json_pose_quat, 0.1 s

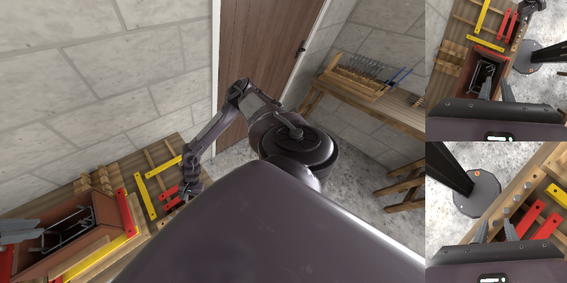R 297 -131 78, -18 33 -93, 87 49 0, 34. L 460 192 407, 0 -26 -97, -100 -1 0, 21. Base. Camera 103 -57 809, 38 -46 -80, -77 -64 0
{"right": {"position": [0.297, -0.131, 0.078], "rotation": [0.164, -0.497, -0.846, -0.098], "gripper": 0.034}, "left": {"position": [0.460, 0.192, 0.407], "rotation": [0.092, 0.703, -0.699, 0.092], "gripper": 0.021}, "base": [0.000, 0.000, 0.000]}

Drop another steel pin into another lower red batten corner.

{"right": {"position": [0.296, -0.131, 0.065], "rotation": [0.164, -0.497, -0.847, -0.099]}}
